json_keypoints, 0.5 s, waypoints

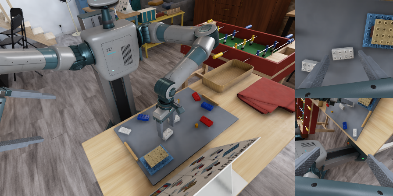R 510 -444 386, -33 66 -67, 23 -63 -74, 128. L 576 -28 62, 0 0 -100, 23 -97 1, 79. Camera 989 -353 732, -66 38 -65, 57 82 -10
{"right": {"points": [549.4, -523.2, 466.9, 492.6, -396.8, 440.6, 527.0, -490.7, 331.5]}, "left": {"points": [575.6, -27.1, 181.9, 587.0, -75.8, 62.2, 564.7, 20.5, 61.6]}}

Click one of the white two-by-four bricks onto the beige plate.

{"right": {"points": [549.5, -523.4, 466.6, 492.7, -397.1, 440.3, 527.2, -491.0, 331.2]}, "left": {"points": [574.4, -24.5, 176.0, 583.6, -73.2, 56.0, 564.7, 23.8, 55.9]}}
